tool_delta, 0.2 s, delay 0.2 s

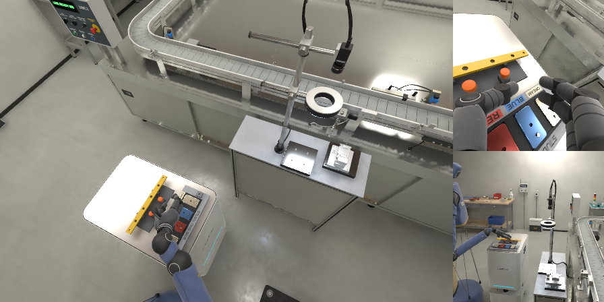R -340 1050 341, -17 61 77, 87 -28 41, 35, tips 0 -29 176, 15 28 177, -15 29 177. Base. Camera 1111, -6 86 50, 100 7 0

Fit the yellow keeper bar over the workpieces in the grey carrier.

R511489506524499475505t500497501i500503501m500502501 B500500500
